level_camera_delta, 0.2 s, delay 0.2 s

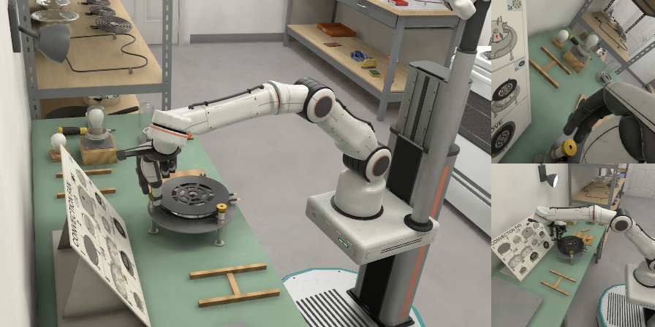R -183 790 1237, 6 100 5, -39 -2 92, 43, tips 23 31 177, 34 95 178, 9 94 178, -14 57 93, -30 55 84. Base. Camera 919, 4 48 88, 100 -8 0

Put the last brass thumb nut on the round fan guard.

R502495504499496501492t498508500i500499500m500501501r500500500l500500501
